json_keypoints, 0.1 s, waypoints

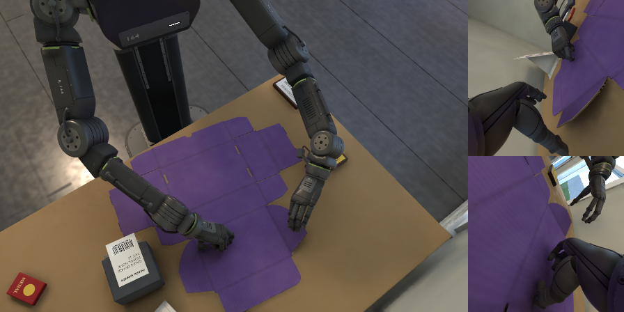R 646 -69 2, 40 -9 -91, 27 96 2, 25, tips 12 13 90, 13 66 91, 5 36 63, -9 34 56, -18 32 50. L 686 164 75, 50 -14 -85, -30 90 -32, 81, tips 13 10 103, 18 -86 105, 3 -90 106, -11 -90 102, -23 -85 87. Base. Camera 903 -150 1038, -42 21 -88, 43 90 1
{"right": {"points": [598.8, -57.8, 111.7, 640.4, -90.6, 1.7, 652.5, -47.3, 2.6], "thumb": [12.3, 13.5, 90.4], "index": [13.2, 65.6, 91.4], "middle": [5.3, 36.5, 62.9], "ring": [-8.6, 33.7, 55.7], "little": [-17.8, 32.4, 49.6]}, "left": {"points": [625.9, 181.0, 177.6, 671.1, 209.5, 59.0, 701.4, 119.2, 91.5], "thumb": [13.0, 10.3, 103.2], "index": [17.5, -85.9, 105.3], "middle": [3.1, -89.9, 105.6], "ring": [-10.6, -90.0, 102.3], "little": [-23.2, -84.9, 87.3]}, "base": [0.0, 0.0, 0.000]}

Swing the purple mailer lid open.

{"right": {"points": [599.9, -57.9, 102.0, 640.5, -90.9, -8.4, 652.7, -46.9, -7.6], "thumb": [17.3, 13.4, 93.3], "index": [13.2, 65.0, 93.1], "middle": [5.4, 36.2, 62.5], "ring": [-8.7, 33.9, 55.4], "little": [-17.1, 32.4, 50.2]}, "left": {"points": [611.2, 192.6, 165.5, 673.1, 202.6, 55.8, 688.6, 131.3, 86.7], "thumb": [13.1, -6.7, 104.7], "index": [17.4, -75.2, 105.8], "middle": [3.1, -78.0, 105.6], "ring": [-10.5, -76.9, 102.3], "little": [-23.2, -72.8, 91.9]}, "base": [-0.1, -0.1, 0.000]}
